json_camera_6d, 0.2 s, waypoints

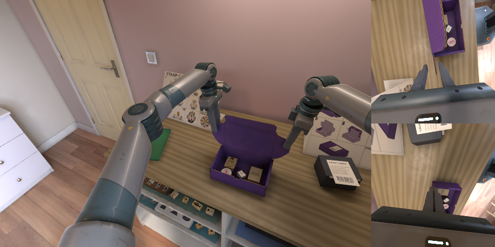R 397 83 775, -6 74 67, -49 56 -67, 2. L 139 13 903, 24 82 51, -49 56 -67, 36. Base. Camera 755, -10 -78 -62
{"right": {"position": [0.397, 0.083, 0.775], "rotation": [0.871, 0.366, -0.329, -0.488, 0.559, -0.671], "gripper": 0.002}, "left": {"position": [0.139, 0.013, 0.903], "rotation": [0.837, 0.093, -0.539, -0.492, 0.558, -0.668], "gripper": 0.036}, "base": [0.000, 0.000, 0.000]}

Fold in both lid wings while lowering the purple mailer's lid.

{"right": {"position": [0.397, 0.083, 0.775], "rotation": [0.870, 0.367, -0.328, -0.488, 0.560, -0.670], "gripper": 0.000}, "left": {"position": [0.140, 0.014, 0.904], "rotation": [0.839, 0.098, -0.535, -0.491, 0.558, -0.669], "gripper": 0.000}, "base": [0.000, 0.000, 0.000]}
